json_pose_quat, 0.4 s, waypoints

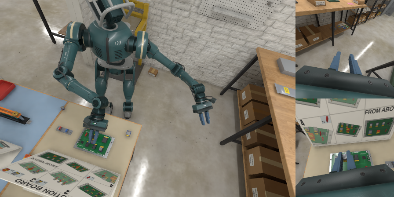R 679 3 106, 70 -14 -70, -14 -99 5, 13. L 527 642 121, 77 33 -55, 40 -92 1, 27. Base. Camera 903 196 888, -55 9 -83, -3 99 13
{"right": {"position": [0.679, 0.003, 0.106], "rotation": [0.053, 0.920, -0.056, 0.385], "gripper": 0.013}, "left": {"position": [0.527, 0.642, 0.121], "rotation": [0.095, -0.860, -0.183, -0.467], "gripper": 0.027}, "base": [0.000, 0.000, 0.000]}

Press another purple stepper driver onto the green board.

{"right": {"position": [0.689, -0.001, 0.079], "rotation": [0.060, 0.900, -0.111, 0.418], "gripper": 0.000}}
